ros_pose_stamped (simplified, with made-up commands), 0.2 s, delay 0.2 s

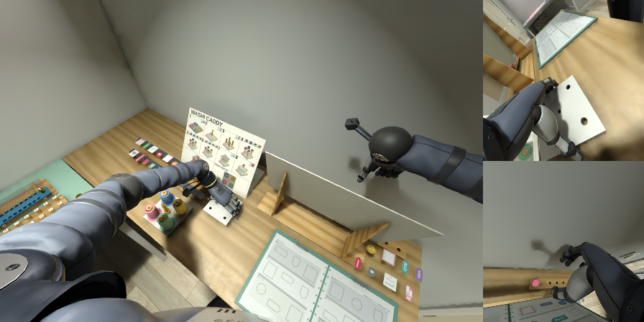R 544 -301 323, 0 0 -100, 64 -77 0, 53, tips 15 12 124, 24 81 126, 6 80 126, -10 40 66, -21 39 60. L 483 179 15, 0 0 -100, 38 92 0, 96, tips 15 28 114, 21 -125 111, 4 -117 119, -12 -119 114, -28 -114 95. Base. Head 12 50. Camera 125 16 798, 63 13 -77, 21 -98 0
right_pose: {position: {x: 0.5444, y: -0.3007, z: 0.3231}, orientation: {x: 0.941, y: 0.339, z: 0.001, w: 0.000}}
right_gripper: {position: 0.0534}
right_thumb: {thumb_x: 0.0152, thumb_y: 0.0123, thumb_z: 0.1244}
right_index: {index_x: 0.0238, index_y: 0.0810, index_z: 0.1255}
right_middle: {middle_x: 0.0058, middle_y: 0.0804, middle_z: 0.1256}
right_ring: {ring_x: -0.0098, ring_y: 0.0400, ring_z: 0.0660}
right_little: {little_x: -0.0211, little_y: 0.0387, little_z: 0.0598}
left_pose: {position: {x: 0.4825, y: 0.1791, z: 0.0151}, orientation: {x: -0.196, y: -0.981, z: 0.001, w: 0.001}}
left_gripper: {position: 0.0960}
left_thumb: {thumb_x: 0.0154, thumb_y: 0.0282, thumb_z: 0.1138}
left_index: {index_x: 0.0208, index_y: -0.1246, index_z: 0.1114}
left_middle: {middle_x: 0.0038, middle_y: -0.1174, middle_z: 0.1194}
left_ring: {ring_x: -0.0124, ring_y: -0.1195, ring_z: 0.1141}
left_little: {little_x: -0.0282, little_y: -0.1145, little_z: 0.0947}
base: {forward: 0.0000, left: 0.0000, turn_left: 0.000}
head: {pan: 0.208, tilt: 0.872}

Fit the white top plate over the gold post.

right_pose: {position: {x: 0.5445, y: -0.3004, z: 0.3231}, orientation: {x: 0.941, y: 0.339, z: 0.001, w: 0.000}}
right_gripper: {position: 0.0536}
right_thumb: {thumb_x: 0.0144, thumb_y: 0.0120, thumb_z: 0.1244}
right_index: {index_x: 0.0238, index_y: 0.0812, index_z: 0.1256}
right_ring: {ring_x: -0.0099, ring_y: 0.0401, ring_z: 0.0656}
right_little: {little_x: -0.0209, little_y: 0.0387, little_z: 0.0598}
left_pose: {position: {x: 0.4827, y: 0.1796, z: 0.0147}, orientation: {x: -0.195, y: -0.981, z: 0.001, w: 0.001}}
left_thumb: {thumb_x: 0.0153, thumb_y: 0.0194, thumb_z: 0.1178}
left_index: {index_x: 0.0208, index_y: -0.1183, index_z: 0.1155}
left_middle: {middle_x: 0.0038, middle_y: -0.1134, middle_z: 0.1199}
left_ring: {ring_x: -0.0124, ring_y: -0.1172, ring_z: 0.1151}
left_little: {little_x: -0.0285, little_y: -0.1114, little_z: 0.0967}
